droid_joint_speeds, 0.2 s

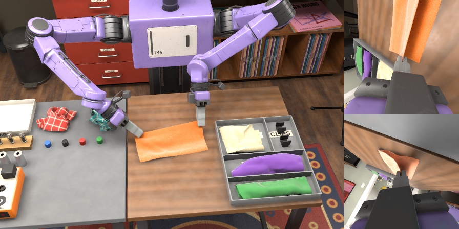R joints 136 63 32 120 -30 -36 93, 468 -156 57, 23 69 -69, -86 -19 -48, 2. L joints 133 28 51 132 -90 -68 42, 438 80 56, 56 -3 -83, -82 -12 -56, 2. Torso joints 617. Base. Camera 1461 -80 1177, -69 4 -72, 8 100 -2

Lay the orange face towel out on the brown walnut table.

[0.10, 0.03, -0.20, 0.16, -0.26, 0.18, 0.05, 0.97, -0.06, -0.16, -0.07, 0.13, -0.30, -0.09, 0.43, 0.97, 0.000, 0.000, 0.000, 0.00]
